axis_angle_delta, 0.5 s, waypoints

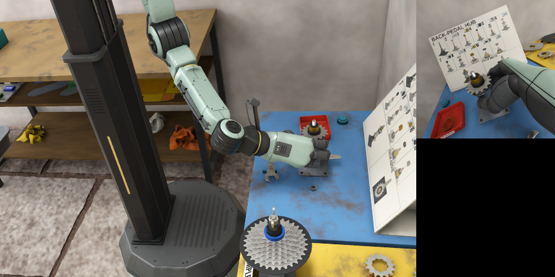R 540 -265 903, 43 69 -58, 85 -53 0, 34, tips 19 29 148, 30 82 150, 7 82 149, -13 49 73. Base. Camera 490 -1179 1679, -20 76 -62, 98 14 -14

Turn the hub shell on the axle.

position: -0.1 -0.1 0.0; rotation: 0.00 0.01 -1.00 14.0; gripper: 1.9; thumb: 0.5 4.1 -1.5; index: -0.3 -2.2 -0.7; middle: -0.1 -1.8 -0.7; ring: 0.0 0.1 -0.4
base: 0.0 0.0 0.0
